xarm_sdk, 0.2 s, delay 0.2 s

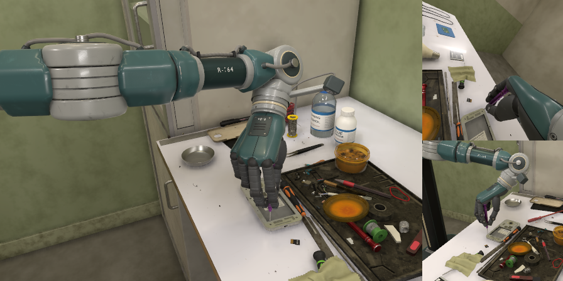R 621 -337 67, -1 -19 -98, -74 -65 14, 2, tips 16 38 124, 24 54 126, 7 56 126, -10 41 61, -21 40 55. Camera 398 -757 447, 26 83 -49, 94 -33 -8
arm.set_servo_cartesian([620.6, -336.9, 66.9, 172.0, -7.6, -47.6])
arm.set_gripper_position(15)
arm.move_thumb(15.7, 38.1, 124.3)
arm.move_index(23.9, 53.9, 125.5)
arm.move_middle(6.7, 55.7, 125.7)
arm.move_ring(-10.0, 40.9, 61.2)
arm.move_little(-21.3, 39.9, 55.2)

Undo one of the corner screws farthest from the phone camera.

arm.set_servo_cartesian([621.7, -335.2, 64.1, 172.0, -7.5, -47.7])
arm.set_gripper_position(0)
arm.move_thumb(15.2, 42.1, 123.0)
arm.move_index(23.8, 53.4, 125.4)
arm.move_middle(6.4, 52.6, 124.3)
arm.move_ring(-10.1, 40.8, 61.3)
arm.move_little(-20.8, 40.0, 55.3)
